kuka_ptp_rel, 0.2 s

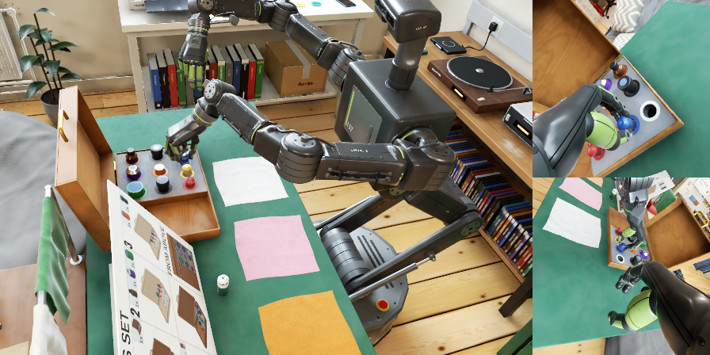R joints 113 69 -98 85 125 -78 -47, 472 -349 920, 0 1 -100, 43 90 1, 40, tips 15 19 124, 24 74 125, 6 75 125, -10 40 66, -22 39 59. L joints 97 -5 -94 67 -116 77 -110, 565 -118 832, -1 4 -100, -100 9 2, 16, tips 15 -29 125, 24 -59 125, 7 -61 125, -10 -43 56, -22 -42 51. Torso joints 237. Base. Camera 672 798 1635, -27 -67 -69, -95 30 8

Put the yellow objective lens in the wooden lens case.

R: GRIP(40.3)
L: GRIP(16.0)
L: SET_thumb({thumb_x -1.2, thumb_y 13.4, thumb_z 3.1})
L: SET_index({index_x 1.3, index_y -6.4, index_z 1.8})
L: SET_middle({middle_x 0.2, middle_y -6.3, middle_z 2.2})
